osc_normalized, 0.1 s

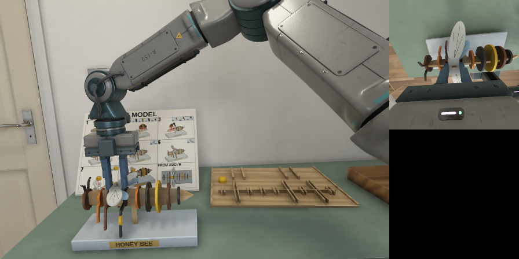R 406 449 134, -1 0 -100, -1 -100 0, 25. Base. Camera -132 263 355, 98 0 -18, -1 -100 -4

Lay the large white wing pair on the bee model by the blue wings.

[0.000, 0.000, 0.000, 0.000, 0.000, 0.000, 0.36, 0.000, 0.000, 0.000]
